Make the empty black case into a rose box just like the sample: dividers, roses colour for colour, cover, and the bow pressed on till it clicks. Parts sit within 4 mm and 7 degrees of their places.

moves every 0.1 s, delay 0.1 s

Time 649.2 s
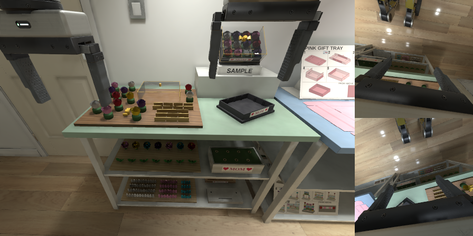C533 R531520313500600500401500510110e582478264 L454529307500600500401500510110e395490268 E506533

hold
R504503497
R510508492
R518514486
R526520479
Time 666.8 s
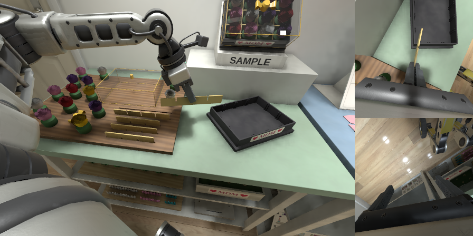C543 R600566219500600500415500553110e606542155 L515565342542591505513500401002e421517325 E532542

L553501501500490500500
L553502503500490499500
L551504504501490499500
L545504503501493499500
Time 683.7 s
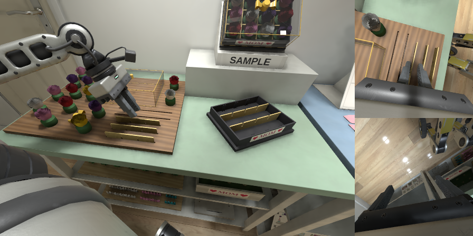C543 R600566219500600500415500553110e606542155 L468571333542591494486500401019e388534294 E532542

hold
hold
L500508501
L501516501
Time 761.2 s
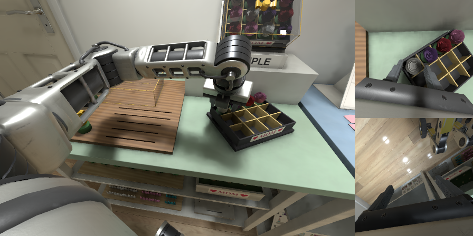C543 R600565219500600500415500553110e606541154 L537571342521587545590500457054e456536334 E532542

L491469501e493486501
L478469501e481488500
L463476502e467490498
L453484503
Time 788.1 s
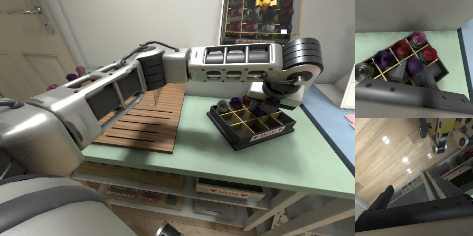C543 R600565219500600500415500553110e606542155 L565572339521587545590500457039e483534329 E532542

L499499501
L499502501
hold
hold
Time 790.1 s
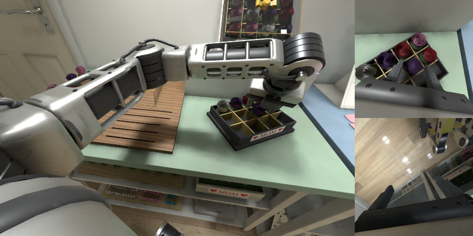C543 R600565219500600500415500553110e606542155 L565569339521587545590501457054e483533329 E532542

L498464501
L489467505500499500500
L479474511
L466483517500499500500
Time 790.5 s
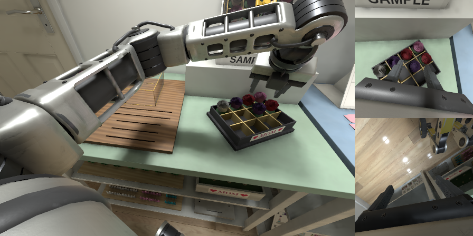C543 R600565219500600500415500553110e606542155 L561555341520587545591501458054e483526329 E532542

L457489520500498500500
L452495522499497500500
L452497523499497500500
L451497523500497500500
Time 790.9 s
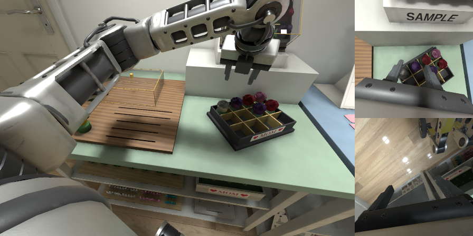C543 R600565219500600500415500553110e606542155 L542551350520587546592500461054e466525333 E532542

L452497523500497500500
L452497523
L452498523500498501503
L451499522500497501500
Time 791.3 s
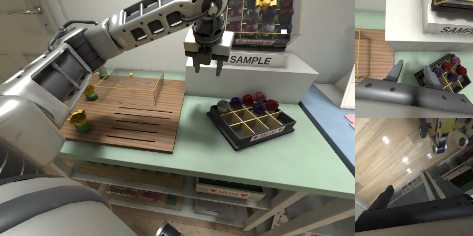C543 R600565219500600500415500553110e606542155 L521549360518587546593500464054e446527334 E532542

L451500522500497500500
L452500523500497500500
L452500523500497500500
L452502523500497500500
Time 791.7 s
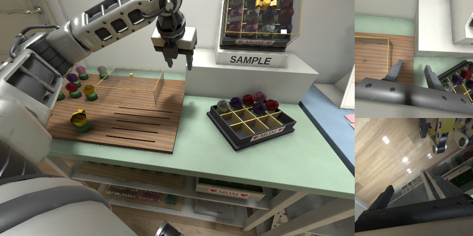C543 R600565219500600500415500553110e606542155 L499549369516587547595500468057e427529330 E532542

L452503523500497500500
L452503523500497501500
L451503522500497501500
L452504522500497500500
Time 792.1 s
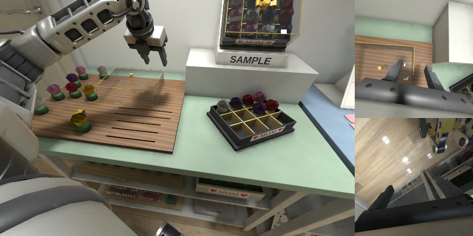C543 R600565219500600500415500553110e606542155 L478551379514587548596500472057e413530322 E532542

L452506523500497500500
L452507523500497500500
L452507522501497500500
L452508522501497500500
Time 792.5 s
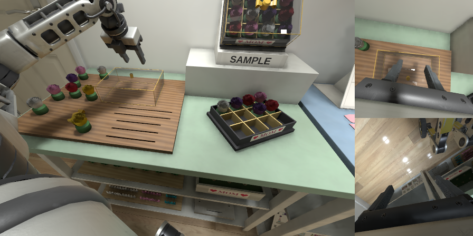C543 R600565219500600500415500553110e606542155 L456553389512587548597500476057e404531315 E532542

L452508523500497500500
L452509522500497500500
L452509522500497500503
L452509522
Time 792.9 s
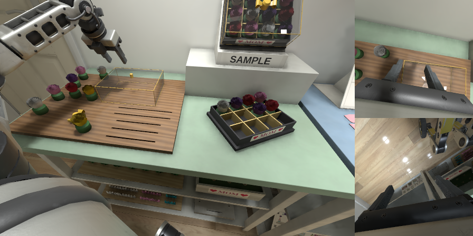C543 R600565219500600500415500553110e606542155 L435557399510587549598500481059e400531311 E532542

L455508522501498501500
L460507519
Re500500499 L466506516e505497505
L476504512
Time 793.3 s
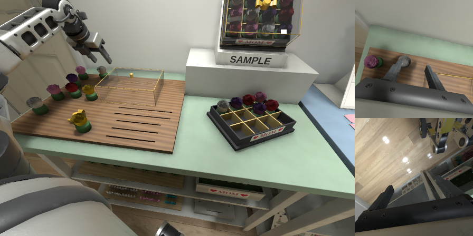C543 R600565219500600500415500553110e606542155 L416561408508587549598500483060e400531311 E532542

L486502507
L494502503
hold
hold
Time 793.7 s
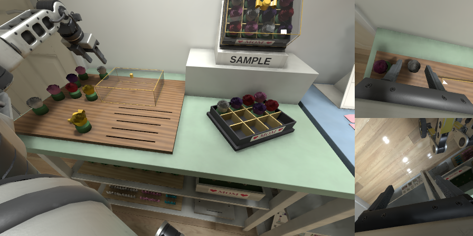C543 R600565219500600500415500553110e606542155 L410562410508587549598500483060e402531313 E532542

L500500500
hold
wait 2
L501507499500498500500
L502514497500497499500
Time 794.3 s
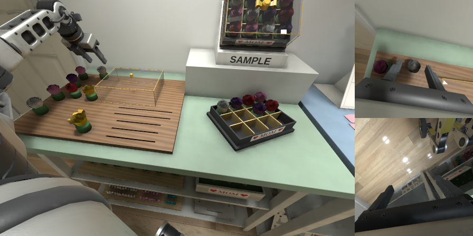C543 R600565219500600500415500553110e606542155 L410562411508586550599501483060e402531313 E532542

L502518498500497499500
L501518499500498500500
L500515500
L499510500
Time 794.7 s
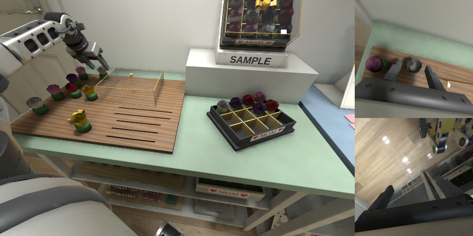C543 R600565219500600500415500553110e606542155 L411570410506586550599500487060e400532311 E532542

L500506500
hold
hold
L500500500499499500460
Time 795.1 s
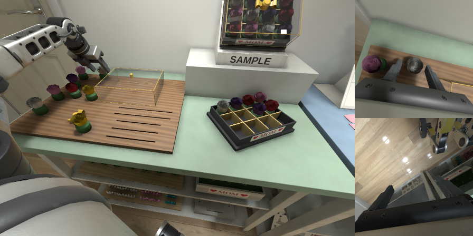C543 R600565219500600500415500553110e606542155 L411572410506586550599500487060e400532311 E532542

L500500500499499500460
L500499500500500500460
L500499500501500500490
L500500500500500500490
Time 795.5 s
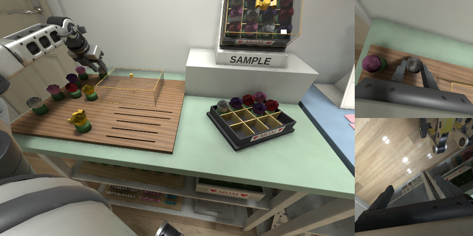C543 R600565219500600500415500553110e606542155 L411572410506587550599500488039e400532311 E532542

L500500500500500500490
L500500500
hold
hold
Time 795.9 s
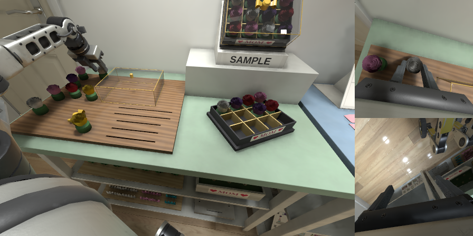C543 R600565219500600500415500553110e606542155 L411572410506586550599500488039e400532311 E532542

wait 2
L500491499
L500481498
L504472497
L510467495
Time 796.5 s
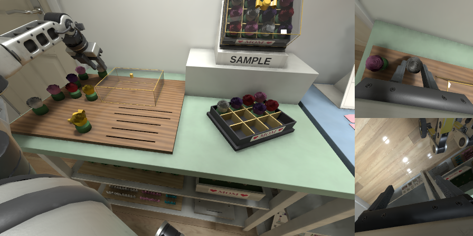C543 R600565219500600500415500553110e606542155 L411568409506586550599500488039e400532311 E532542

L522467489500501500500
L533471482500502500500
L540476479500502500500
L543480477499503500500
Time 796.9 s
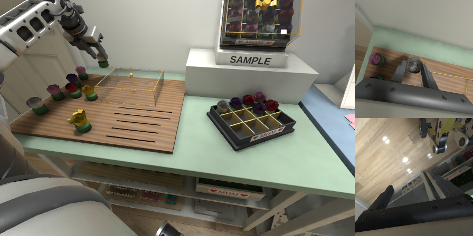C543 R600565219500600500415500553110e606542155 L420554404507586550599500486039e400530311 E532542

L545485477499504500500
L546489476500504500500
L546493476500503499500
L546495475499503499500
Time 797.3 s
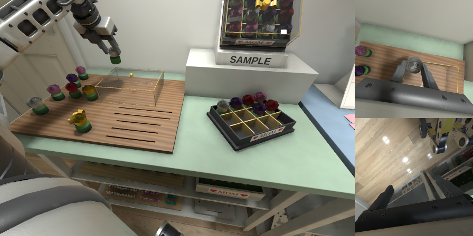C543 R600565219500600500415500553110e606542155 L439547394509586550598501482039e400529311 E532542

L547498475499504500500
L547499476499504500500e512498510
L546500476499504500500e514496512
L546501475500503500500
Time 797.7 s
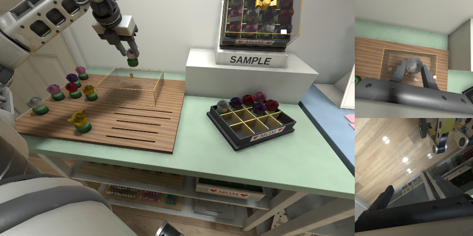C543 R600565219500600500415500553110e606542155 L460545383511587549597500477039e404529315 E532542

L547503475500503500500
L546504476500504500500
L546504476499504499500
L546505475499503499500
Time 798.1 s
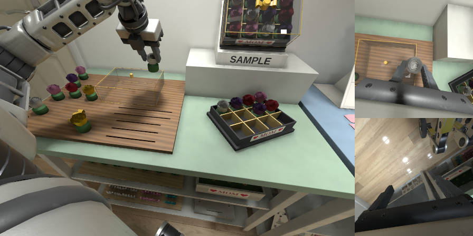C543 R600565219500600500415500553110e606542155 L480546373514586548596501472039e412529321 E532542

L546505475500503500500
L546505475500504500500
L546505475500504500500e536496514
L546505475500503500500e539496513
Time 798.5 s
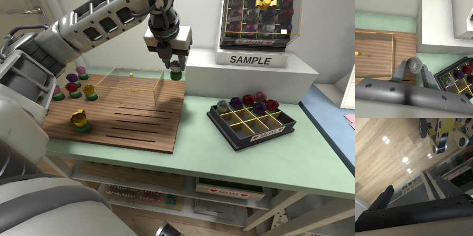C543 R600565219500600500415500553110e606542155 L501548362517587547594500467039e426529329 E532542

L546504476500503500500e542498511
L546505476499504500500e542497508
L546505476500504500500
L546504475500503499500
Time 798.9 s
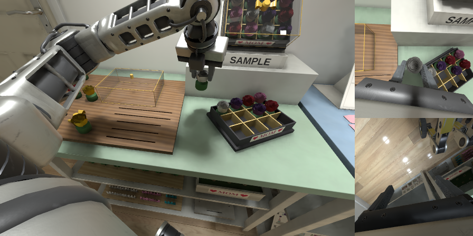C543 R600565219500600500415500553110e606542155 L521551351518587546593500462039e444527334 E532542

L546505475500503499500
L544505476
L539504479500502500500
L532503483
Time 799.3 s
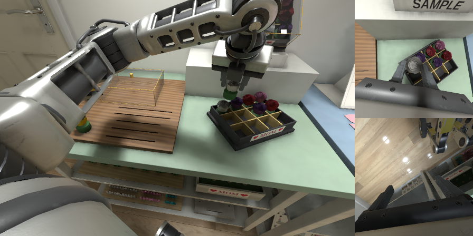C543 R600565219500600500415500553110e606542155 L541552340520587545591500459039e464526334 E532542

L523502488
L514501492
L506500496
L502500499
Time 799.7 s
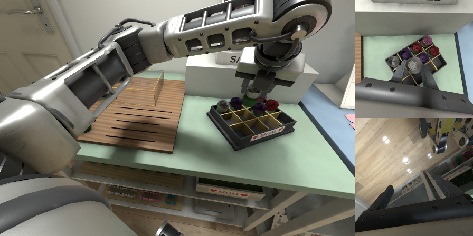C543 R600565219500600500415500553110e606542155 L552553335521587545591500458039e475526332 E532542

hold
hold
hold
L500509501
L500517501
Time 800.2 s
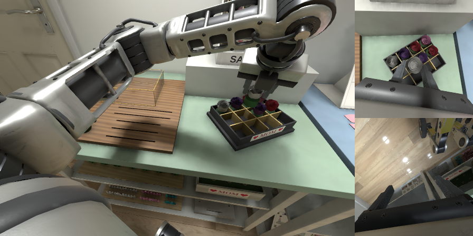C543 R600565219500600500415500553110e606542155 L553554334521587545591500458039e475526331 E532542

L500522501
L500522500
L500519500
L500515500
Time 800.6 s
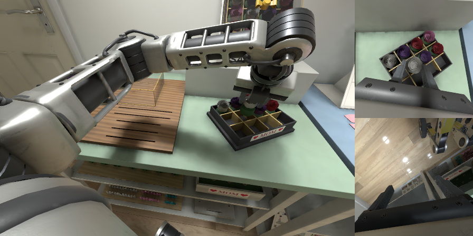C543 R600565219500600500415500553110e606542155 L553563335521587545591500458039e474530332 E532542

L500514500
L500514499
L500513500
L500511500
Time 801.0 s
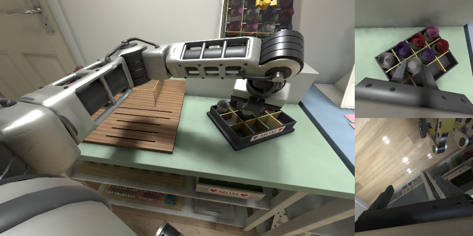C543 R600565219500600500415500553110e606542155 L553569334521587545591500458039e474534332 E532542

hold
L500501500
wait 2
L500500500500499500515
hold
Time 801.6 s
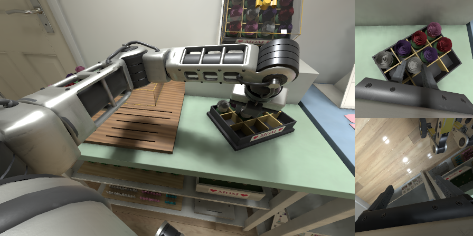C543 R600565219500600500415500553110e606542155 L553572335521587545591500458039e474535332 E532542

hold
hold
L500495500
L500486500500501500500
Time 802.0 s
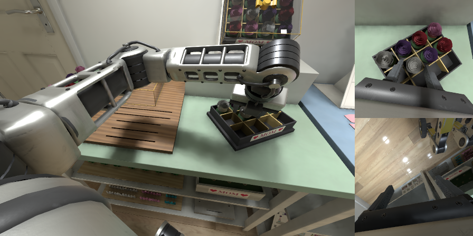C543 R600565219500600500415500553110e606542155 L553572335521587545591500458054e474535332 E532542

L497476500
L493467501
L484466503
L470473506e472479505
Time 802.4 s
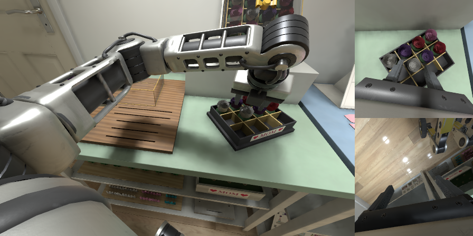C543 R600565219500600500415500553110e606542155 L551562335521587545591500458054e473530332 E532542

L458483509500501500500e456481506
L452491510e450491504
L450498510500501500500
L449502510
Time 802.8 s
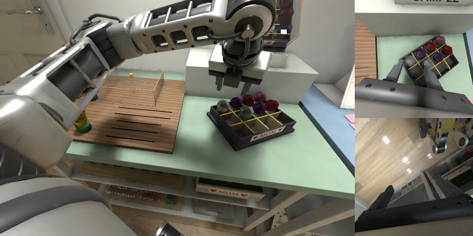C543 R600565219500600500415500553110e606542155 L535553338522587545590500457054e456524334 E532542

L448504510499501501500
L448503510499501501500
L449503510500501500500
L449503510500501500500
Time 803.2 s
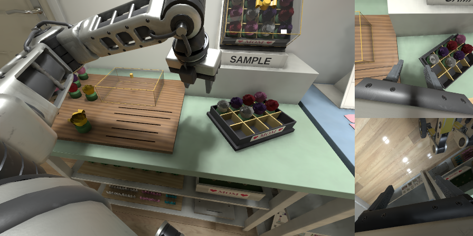C543 R600565219500600500415500553110e606542155 L512554342522587544589500455054e431527331 E532542

L448504510500501501503
L448504510500502501500
L449503510
L449503510500501500500
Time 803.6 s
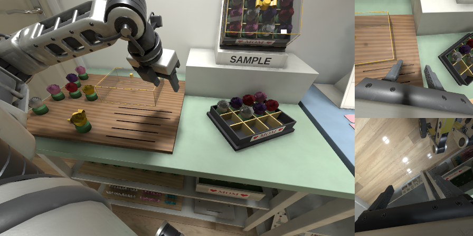C543 R600565219500600500415500553110e606542155 L489556347523587544588500453057e407529318 E532542

L449503510
L448503510500501500500
L448503510
L448503510500501500500e479502458
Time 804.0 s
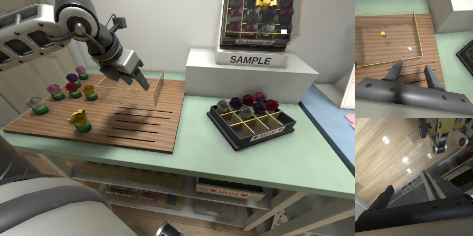C543 R600565219500600500415500553110e606542155 L466557351524586544587500451057e390529297 E532542

L449503510
L449502510500501500500
L449503510500502501500
L448503510
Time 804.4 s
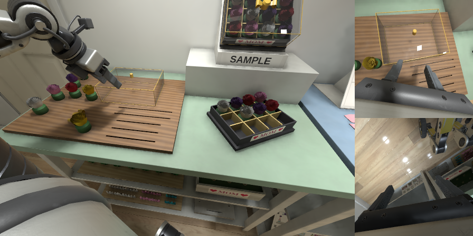C543 R600565219500600500415500553110e606542155 L443558355525586543587499450057e382529280 E532542

L448503510500501500500e496504482
L449503510500501500500e498505487
L449503510e499502492
L449503510500501501500e499502495
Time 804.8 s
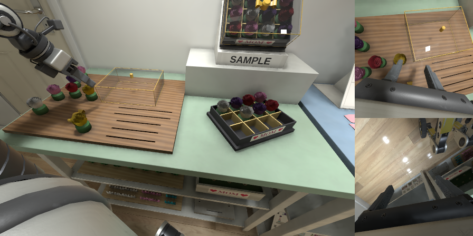C543 R600565219500600500415500553110e606542155 L421559359526586543586499448057e381530271 E532542

L449503510500502501503e500503500
L449503510
L453503509
L460503508
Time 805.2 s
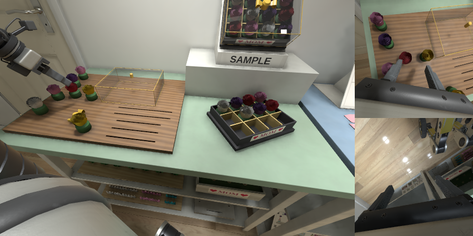C543 R600565219500600500415500553110e606542155 L398561364527587542584500447060e380531271 E532542

L469502506
L479501504
L489500503
L496500501
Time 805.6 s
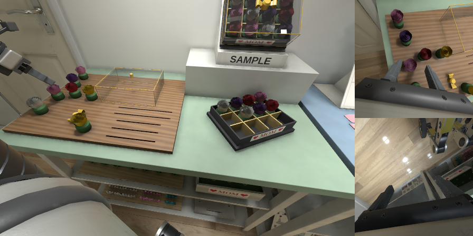C543 R600565219500600500415500553110e606542155 L384562366527587542584500446060e381531274 E532542

L499500500
hold
hold
hold
L500507501500498500500
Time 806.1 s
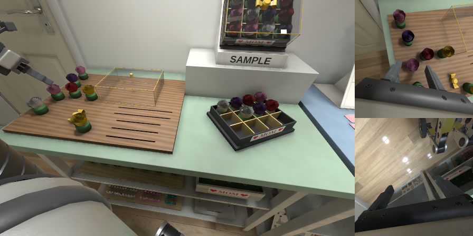C543 R600565219500600500415500553110e606542155 L383562366526587542585500447060e381530274 E532542

L500515501500496500500
Re500501500 L500518500500496500500e499506494
L501517500501496499500
L500515500
